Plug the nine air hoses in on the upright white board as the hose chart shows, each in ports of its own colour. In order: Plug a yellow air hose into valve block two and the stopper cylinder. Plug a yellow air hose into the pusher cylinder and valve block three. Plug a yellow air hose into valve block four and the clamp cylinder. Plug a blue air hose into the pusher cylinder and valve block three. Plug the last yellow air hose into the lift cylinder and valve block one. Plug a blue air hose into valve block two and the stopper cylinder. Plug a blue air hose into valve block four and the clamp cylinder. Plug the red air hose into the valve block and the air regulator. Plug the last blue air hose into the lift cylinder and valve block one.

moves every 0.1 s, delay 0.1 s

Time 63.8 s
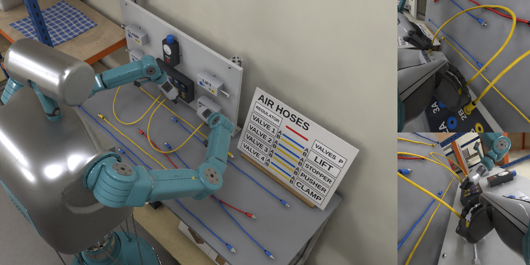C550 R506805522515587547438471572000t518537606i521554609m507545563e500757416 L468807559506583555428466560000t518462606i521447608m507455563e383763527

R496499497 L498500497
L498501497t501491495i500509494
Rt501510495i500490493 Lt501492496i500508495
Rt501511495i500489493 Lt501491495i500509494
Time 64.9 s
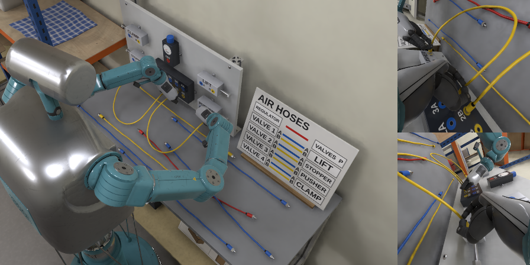C550 R505805522515587547438471573000t517537607i519554609m507545563e501757414 L467807559506583555428466560000t517462607i519447609m507455563e382764527

Rt501495500i499508499m500498508 Lt501506500i499492499m500501508
R499500499t501495500i499507500m499500507 Lt501506500i499493500
Rt500497500i499503500 Lt500503500i499497500m500501503
Rt500499500m500501502 Lt500501500
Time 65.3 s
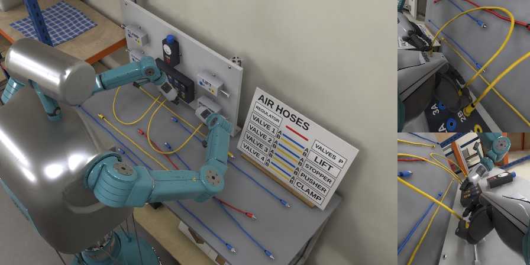C550 R505804521515587548438471573004t518533606i518562608m506543572e501757414 L467807558506583555428466560005t518467606i518439607m506457573e382764527

R500499500i500499500 L500499500i500501500m500500501
R499495497500502500500 L499495497500498499500
R499490493499504500500e510491489 L498490494500495498500
R497487487498508500500 L493487490500492497500
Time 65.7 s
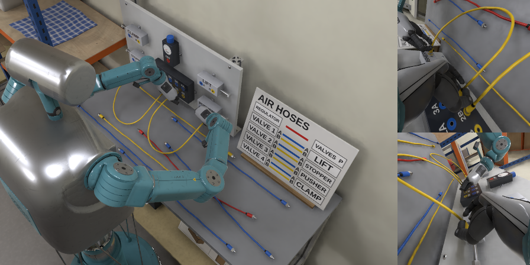C550 R505804521515587547439471573006t518532606i518562608m506544574e502757413 L467806558506583555427466559006t518468606i518438608m506457574e381764527

R496487482498511500500 L487485489501489496500
R493490476498514500500 L479488489501485496500
R493495473497516500500 L472491491500483495500
R494502471497517500500 L467497494500482495500
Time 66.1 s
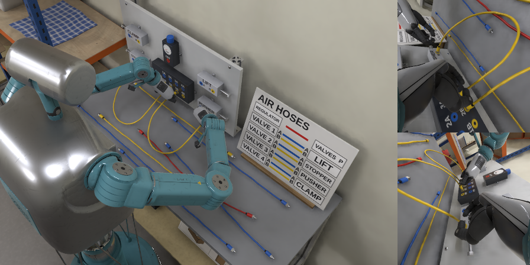C550 R503799514523588542450473583006t518532606i518562608m507544574e508753404 L461801554502583556417470547006t518468606i518438608m506457574e374767527

R496507471497518499500 L465503496500482495500
R496510471497518499500 L465507498500482495500
R497510471497518499500 L466509498501482495500
R497511471497517499500 L466510499501482495500
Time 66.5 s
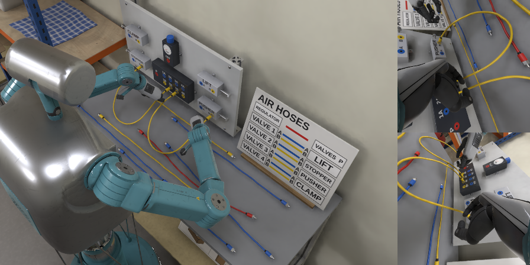C550 R501801501532589531472478594006t518532606i518562608m507544574e504761392 L446801552493583556405477523006t518468606i518438608m506457574e360773523

R497511472497517499500 L466510499501482495500
R497511472497518499500 L466511500500483495500
R496511471497518499500 L467512500500483495500e472510479
R496512471497517499500 L466512500501482495500e473509477
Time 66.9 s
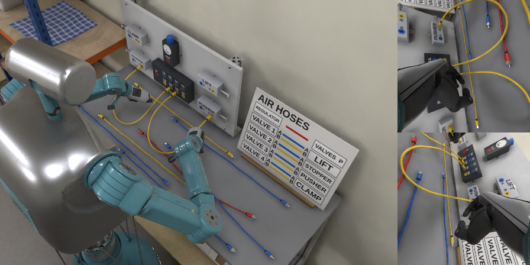C550 R500805488540590518497482598006t518532606i518562608m507544574e498768385 L432805551486583553401485497006t518468606i518438608m506457574e346777517

R496511471497517499500 L466512499501482495500
R496511472496518499500 L467511499501482495500
R496512472496518499500 L467511499501482495500
R496512472496517499500 L466512500501482495500
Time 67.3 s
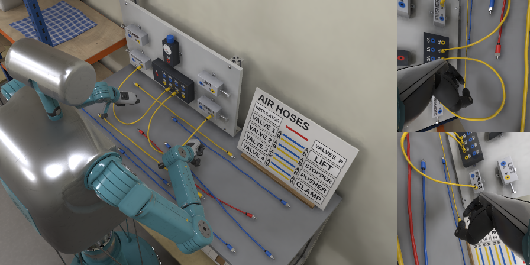C550 R499810475543590503522486596006t518532606i518562608m507544574e491774379 L417810551479584549404493471006t518468606i518438608m506457574e335780507

R496511471497517499500 L466512500500482495500
R496512472497517499500 L467512499500483495500
R496513473497516499500 L468513500501483495500
R496515476497515499500 L471515500501484496500
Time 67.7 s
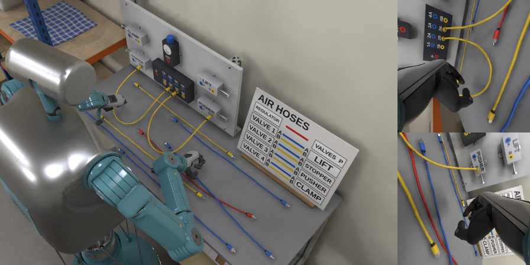C550 R497815462543590489546489588006t518532606i518562608m507544574e485778375 L402815550474586543415500448006t518468606i518438608m506457574e325781497

R496517478497513499500 L474517500501486496500
R497517483497511499500e491505498 L479517500501489497500
R497515487498508500500 L483516499500492498500
R498512491499506500500 L489512499500494499500
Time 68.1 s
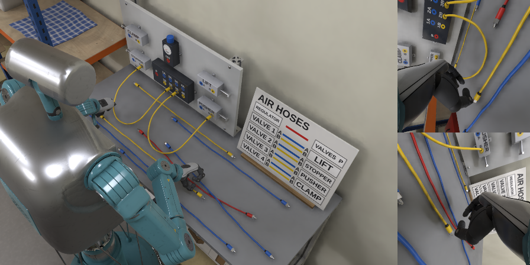C550 R496822452541588477562492578006t518532606i518562608m507544574e479781373 L391822550471588538428506431006t518468606i518438608m506457574e320781487

R499508494499504500500 L493508500500496499500
R500504497
L499501500
hold
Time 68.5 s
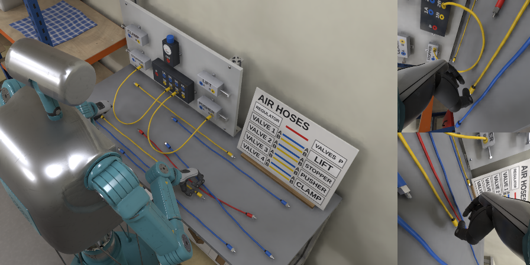C550 R495825449539588473567493574006t518532606i518562608m507544574e477782372 L388826550470588536432507427006t518468606i518438608m506457574e320781483

L500500500
hold
R501501500t500498500i500502500
R502503499
R504507498
R507511497
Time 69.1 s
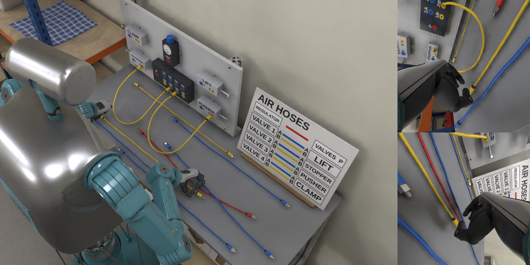C550 R496826449539588473567493574008t518531606i518564608m507544574e477782372 L387826550470588536432507427006t518468606i518438608m506457574e320781483

R508513497
R505513498500501500500
R503511499
R501507500
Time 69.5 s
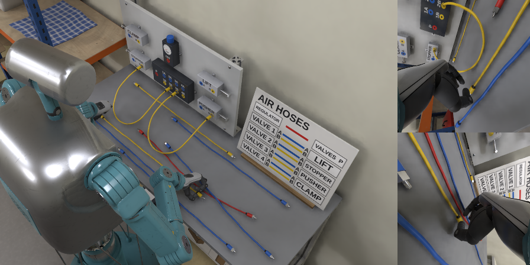C550 R498832448539588473567493574009t518530606i518564608m507544574e477781371 L388826550470588536432507427006t518468606i518438608m506457574e320781483

R500504500
hold
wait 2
Rt500505500i500495500
hold
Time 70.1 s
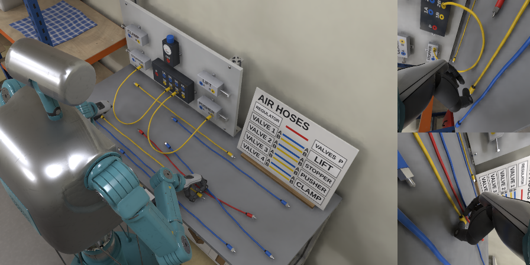C550 R498833448539588473567493574009t518530606i518564608m507544574e477782371 L388826550470588536432507427006t518468606i518438608m506457574e320781483

Ri501495500
Ri501495500
Rt500497500i500499500
Rt500501498i500496497m500500499
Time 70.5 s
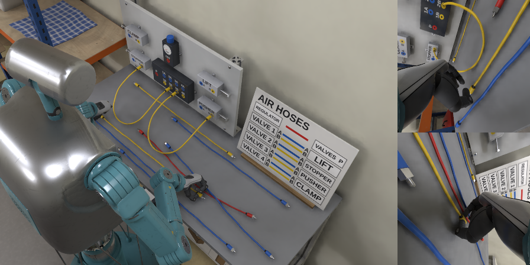C550 R498833448539588473567493574002t518534606i518559608m507544574e477782371 L387826550470588536432507427006t518468606i518438608m506457574e320781483

Rt501505496i501494495m500500497
Rt501509496i502492495
R500499500t501508496m500500497
R500497500t501509496i502490496m500500497
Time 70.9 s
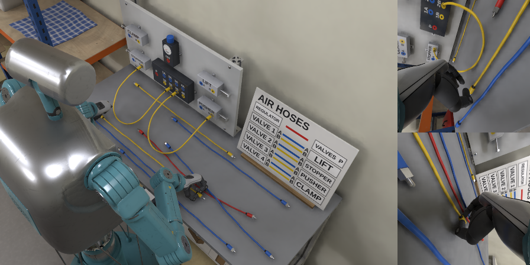C550 R498833448539588473567493574002t518534606i518558607m507544572e477782371 L388826550470588536432507427006t518468606i518438608m506457574e320781483

R499494498m500500497
R497492496t501510495i501490495m500500497
R494493493m500500497
R492497492
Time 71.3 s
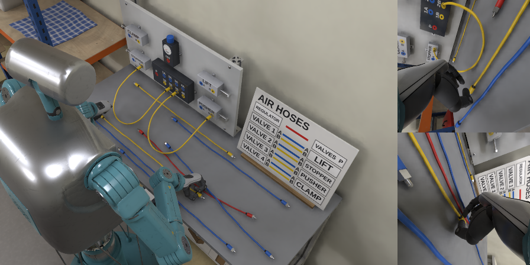C550 R498831447539588473567493574002t518534606i519557608m507544568e477781370 L388826550470588536432507427006t518468606i518438608m506457574e320781483

R492502492m500500497
R494507494
R497507497m500500497
R499506499
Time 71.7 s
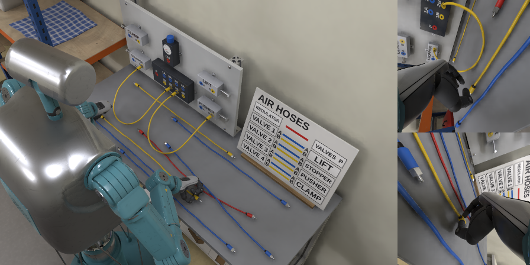C550 R495831444539588473567493574002t518534607i518557608m507544565e476781368 L387826550470588536432507427006t518468606i518438608m506457574e320781483

R500504500
Rm500501499
hold
hold
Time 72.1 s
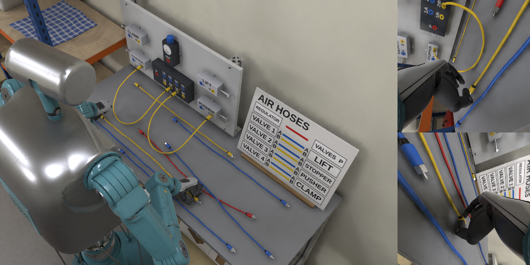C550 R495833444539588473567493574003t518534607i518557608m507545563e475781368 L387826550470588536432507427006t518468606i518438608m506457574e320781483

Rt500505497i501495497
Rt501500500i500499500m500499500
Rt500499500i500501500
Rt500498500i500502500
R500501500t500497501i500503500
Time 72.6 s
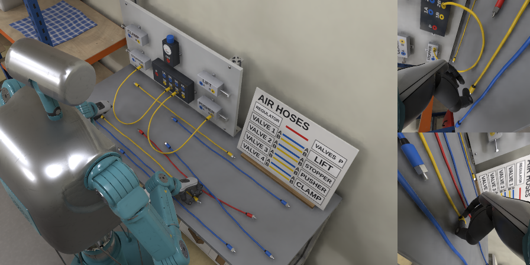C550 R495833444539588473567493574003t518533607i518558608m507544563e475781368 L387826550470588536432507427006t518468606i518438608m506457574e320781483

Rt500497500
Rt500499500i500503500m500500503
Rt500501500m500499506
R500499500t500502500m500500509
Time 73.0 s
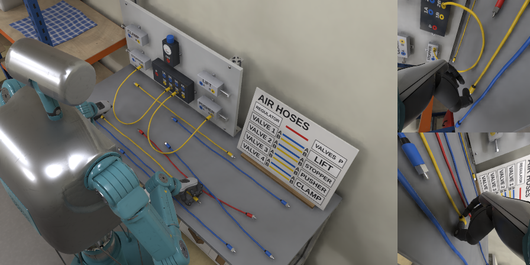C550 R495833444539588473567493574007t518530607i518561608m507544564e475781368 L388826550470588536432507427006t518468606i518438608m506457574e320781483

R500498500m500500506
R500495500m500500505
R500493501e505498501
R499490502m500500502
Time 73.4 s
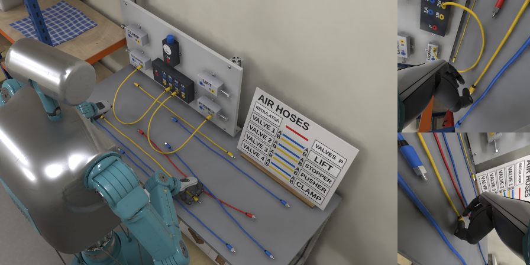C550 R495832444539588473567493574006t518532607i518562608m507543572e475781367 L388826550470588536432507427006t518468606i518438608m506457574e320781483

R497488503499500500500
R496487504
R495488504
R495491504m500500501
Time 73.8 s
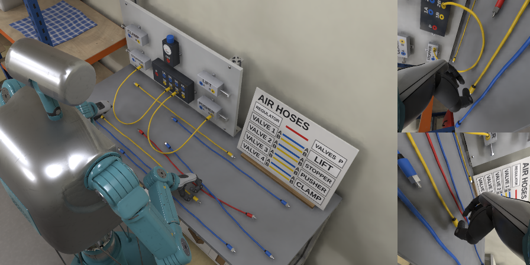C550 R493827445539588472567493574006t518532607i518562608m507543574e477781369 L387826550470588536432507427006t518468606i518438608m506457574e320781483

R497494503
R498496502
hold
hold
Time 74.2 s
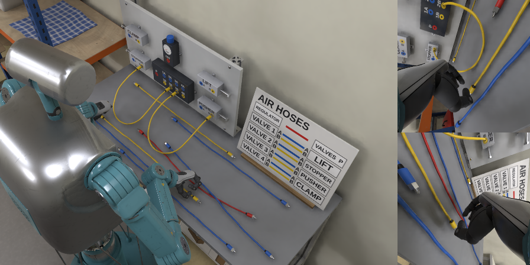C550 R492824446539588472567494574006t518532607i518562608m507543574e476782370 L388826550470588536432507427006t518468606i518438608m506457574e320781483

hold
R501504500 L501503500
R501508499500501500500 L502506500
R500513499501502500500 L503510501
R500516499501503500500 L503513501
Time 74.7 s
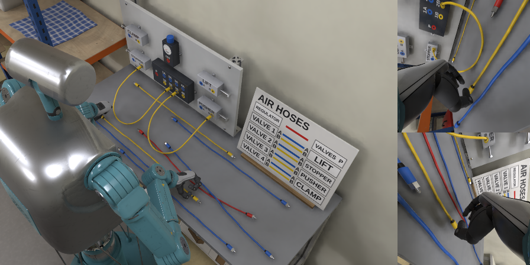C550 R492826446539588472568494573006t518532607i518562608m507543574e476782371 L388827550470588536432507427006t518468606i518438608m506457574e320781483

R500517500 L502515501
R501515500500501500500 L501514500500501500500
R501511500 L501510500
R500506500 L500507500
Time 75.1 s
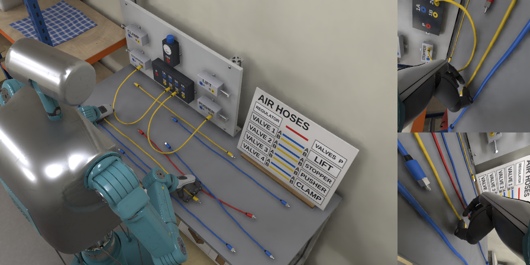C550 R492833446538588472570493571006t518532607i518562608m507543574e473783371 L389833550470588537432507427006t518468606i518438608m506457574e322783482

R500503500
Lt501499500
R500502500
hold
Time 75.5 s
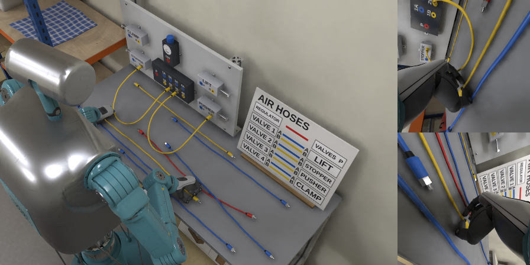C550 R492834446538588472570493571005t517533606i518562608m507543574e473783371 L389834550470588537431507427006t517468606i518438608m506457574e322783482

Ri499499500
Rt500504501i500495500 Lt501495500i500505500
hold
Ri501495500 Li501505500
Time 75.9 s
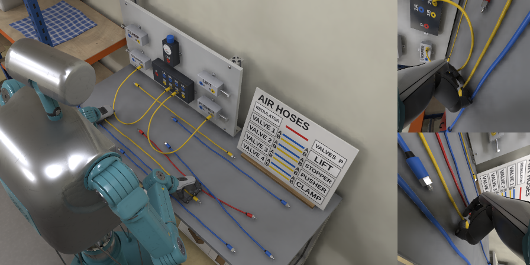C550 R492834446538588472570493571004t517533606i518561608m507543574e473783371 L389834550470588536431507427005t517468606i518439608m506457574e322783482

Rt501502500i501495500 L500503501t501501500i501505500
Ri501495500 Li500505500
Rt501501500i501495500 Lt501502500i500505500
Rt501500499i500497499 Li500505500
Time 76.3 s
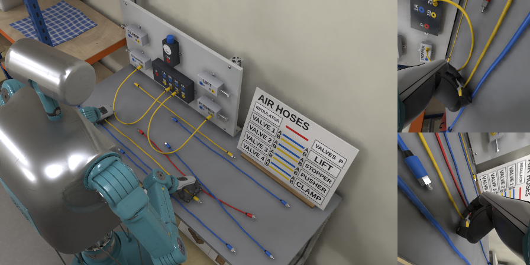C550 R493834446538588472570493571000t517537606i519556608m507543574e473783371 L389834550470588537431507428001t516467606i519445608m506457574e322783482

Rt501505497i501494497m500500497
Rt501509495i501490494 Li500504499
Rm500500497 Li501504499
Rt501509495m500500497 Lt501498499i500502499
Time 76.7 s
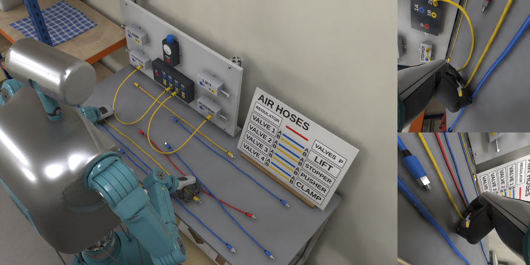C550 R493834446538588472570493571000t517536606i519554608m507543572e473783371 L389834551470588537431507428000t516468606i519448608m506457574e322783482

Rm500500497 Lt502494498i501505497m500500498
Rm500500497 Lt502490496i502508495m500500497
Rm500500497 Lt502490495i502509494m500500497
R499501499m500500497 L499502499t502490495i502510494m500500497
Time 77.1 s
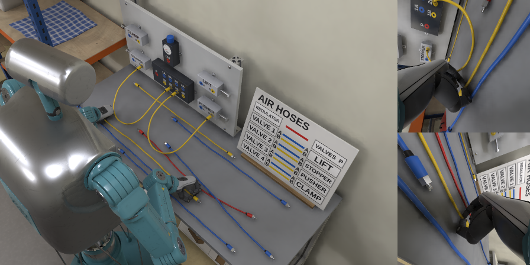C550 R493834446538588472570493571000t517537606i519554607m507543569e473783371 L389834551470588537431507428000t517466606i519448608m506457573e322783482

R499499499 L499501499m500500497
R499495499m500500497 L499497499m500500497
R500491500t501508496 L499492499i502510494m500500497
R500487500t501505498i501495497m500501498 L500487500t502492496i502509495m500500497
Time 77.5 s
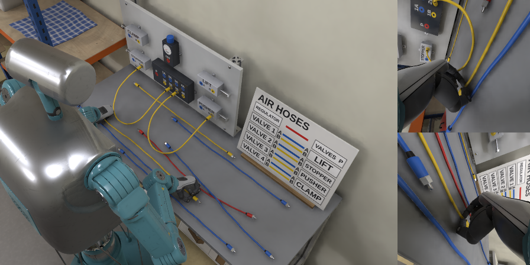C550 R492833446538588472570493571000t517537606i519554608m507543566e473783371 L389833550470588536431507427000t517465606i520449608m506457569e322783482

R501484500t501504498i501495498m500501498e506498501 L500485500t501495498i501506497m500500497
R501485500e506498502 L500485500t501496498m500500497
R500489500m500501499e503499501 L500489500m500500497
R500494500e501499501 L499493501m500499498
